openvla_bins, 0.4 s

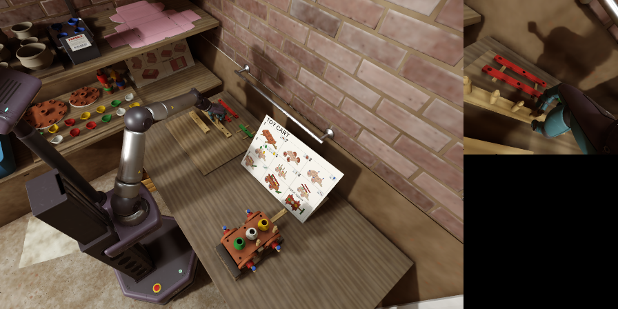R -83 -204 1381, 1 59 81, 90 -35 25, 26, tips 15 26 125, 24 67 126, 6 67 125, -10 40 66, -21 39 59. Base. Camera 1865, -1 -59 -81

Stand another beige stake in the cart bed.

128 128 128 128 128 128 28 128 135 128 128 120 128 128 121 128 128 128 128 128 128 128 128 128 128
